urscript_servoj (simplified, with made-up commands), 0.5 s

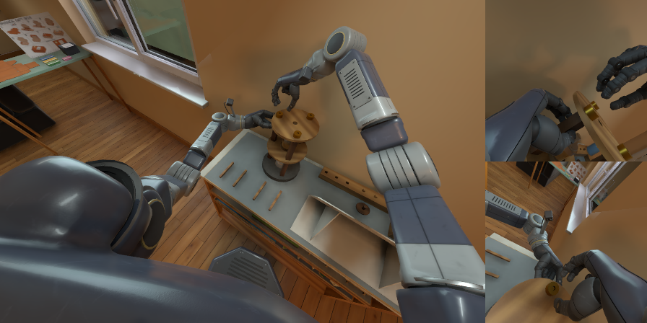R joints -6 84 -46 39 70 -79 -32, 626 93 358, 0 0 -100, 36 93 0, 37, tips 15 21 124, 24 73 126, 6 73 125, -10 40 66, -21 39 60. L joints 26 44 -30 42 113 -71 -7, 624 102 262, -21 -98 0, -98 21 0, 14, tips 15 -32 124, 23 -61 125, 6 -61 125, -10 -43 56, -22 -42 51. Torso joints 653. Base. Head 23 55. Camera 102 30 723, 53 22 -82, 39 -92 0
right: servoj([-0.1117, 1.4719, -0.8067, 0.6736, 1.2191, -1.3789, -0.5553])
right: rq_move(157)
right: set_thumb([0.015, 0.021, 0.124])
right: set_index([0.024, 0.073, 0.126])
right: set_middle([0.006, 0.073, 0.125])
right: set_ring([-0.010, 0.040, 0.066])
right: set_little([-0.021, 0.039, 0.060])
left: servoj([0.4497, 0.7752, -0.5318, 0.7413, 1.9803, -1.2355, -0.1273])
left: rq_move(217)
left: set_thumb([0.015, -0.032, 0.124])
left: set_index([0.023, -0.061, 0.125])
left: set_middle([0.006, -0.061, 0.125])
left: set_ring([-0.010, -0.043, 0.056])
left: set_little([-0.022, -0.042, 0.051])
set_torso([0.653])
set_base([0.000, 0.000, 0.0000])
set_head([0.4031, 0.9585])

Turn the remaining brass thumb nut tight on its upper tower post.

right: servoj([-0.1261, 1.4610, -0.7983, 0.6361, 1.2338, -1.3773, -0.6304])
left: servoj([0.4495, 0.7752, -0.5314, 0.7407, 1.9807, -1.2357, -0.1285])
left: rq_move(255)
left: set_thumb([0.018, -0.056, 0.114])
left: set_index([0.021, -0.046, 0.120])
left: set_middle([0.006, -0.052, 0.121])
left: set_ring([-0.011, -0.042, 0.056])
set_base([0.000, 0.000, -0.0003])
